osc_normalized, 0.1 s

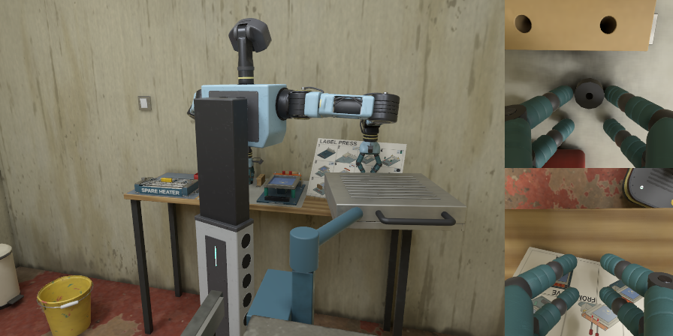R 406 -380 1030, 0 0 -100, -35 94 0, 21, tips 19 -18 131, 19 18 131, -19 18 131, -19 -18 131. L 432 293 877, 0 0 -100, -94 -35 0, 28, tips 19 22 131, 19 -23 132, -19 -22 131, -19 23 132. Base. Camera -1067 -850 1426, 78 58 -25, 59 -81 -2

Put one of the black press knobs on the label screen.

[0.000, 0.000, 0.000, 0.000, 0.000, 0.000, 0.64, 0.000, 0.000, 0.000, 0.000, 0.000, 0.000, 0.000, 0.000, 0.000, 0.000, 0.000, 0.000, 0.000, 0.000, 0.000, 0.000, 0.000, 0.000, 0.62, 0.000, -0.007, -0.006, 0.000, 0.016, -0.009, 0.000, 0.013, -0.009, 0.000, -0.017, -0.009, 0.000, 0.000, 0.000]
